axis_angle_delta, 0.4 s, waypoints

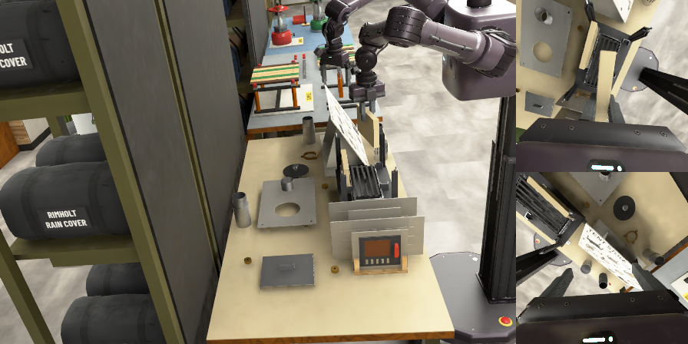R 491 -301 390, 0 0 -100, 74 -67 0, 110. L 406 29 365, 0 0 -100, -97 -25 0, 20. Base. Camera 578 1607 1061, 13 -87 -48, -99 -7 -14

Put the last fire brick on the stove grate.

right position: 0.0 -0.1 0.0
left position: -5.0 -7.4 -5.0; rotation: 0.01 -0.01 -1.00 12.1; gripper: 0.0
base: 0.0 0.0 0.0
